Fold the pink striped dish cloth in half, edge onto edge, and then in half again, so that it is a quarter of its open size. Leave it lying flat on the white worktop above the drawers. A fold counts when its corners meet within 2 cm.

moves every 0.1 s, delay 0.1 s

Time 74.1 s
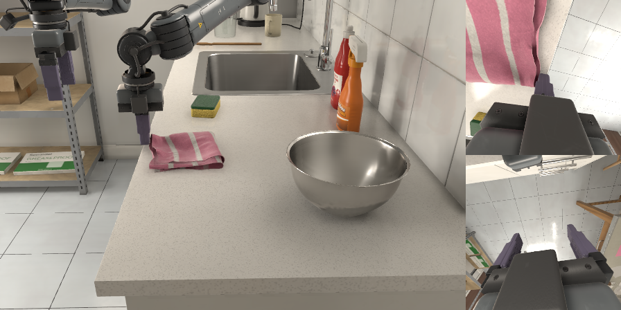C527 R406576471500600500509500400094e414538557 L447608476500600500400500490000e507528532

L495492497
L493487492
L497483488
L501482485
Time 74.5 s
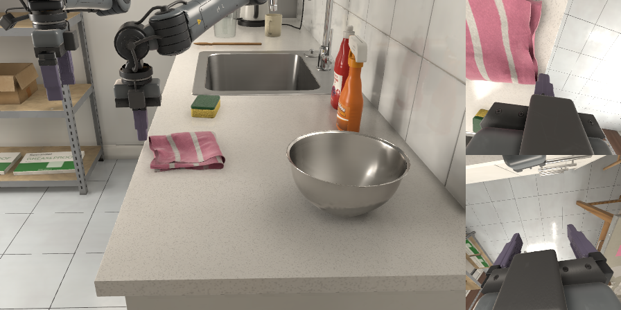C527 R406576471500600500509500400094e414538557 L445604474500600500400500490000e506528532

L502485485
L501491491
L501496497
hold
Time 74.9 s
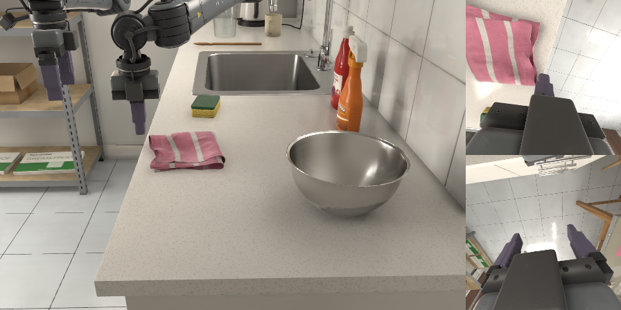C527 R406576471500600500509500400094e414538557 L446598469500600500400500490000e504526530

L500500500
L499501500
L496504505
L493508512
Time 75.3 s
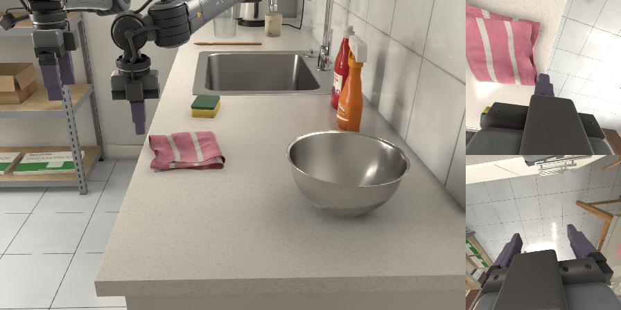C527 R406576471500600500509500400094e414538557 L446598469500600500400500490000e504526530

L493515515
L496520514
L502518511
L508513508
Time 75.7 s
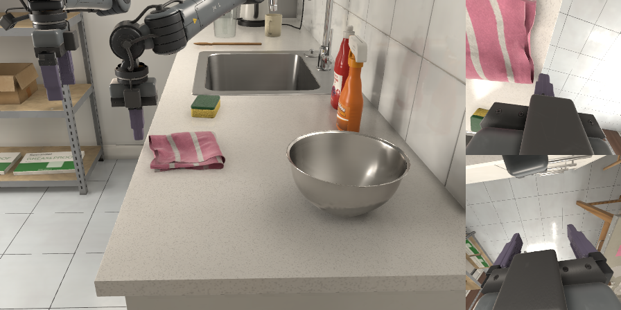C527 R406576471500600500509500400094e414538557 L443605475500600500400500490000e505527532

L511507504
L512502502
L510500501
L509500502
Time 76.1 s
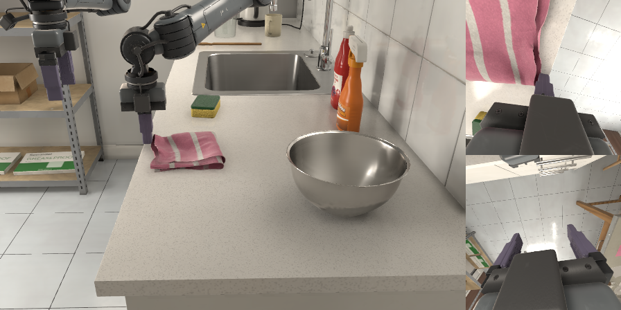C527 R406576471500600500509500400094e414538557 L448608477500600500401500490000e508530534

L501499500
L492498499500500500510
L488495496500500500507
L491492494500500500512
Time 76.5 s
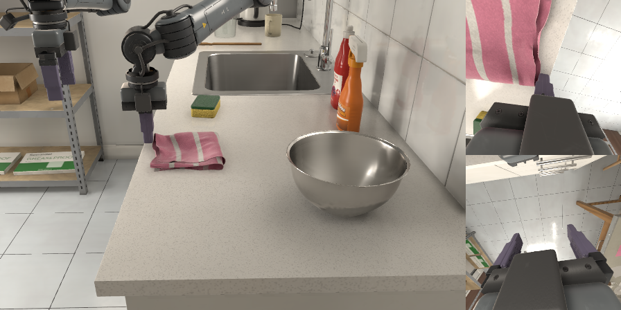C527 R406576471500600500509500400094e414538557 L447607477500600500400500490000e509530535

L495489489e492493489
L498487486500500500524
L499483481500500500500
L500481480501500500540
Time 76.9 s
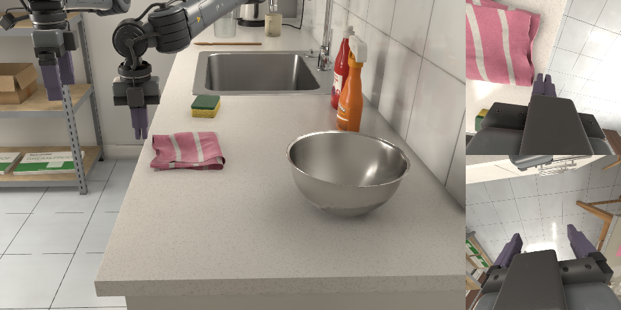C527 R406576471500600500509500400094e414538557 L445602471500600500400500490009e506527531

L503476478500500500535
L508474478500500500534
L510478482
L509484486
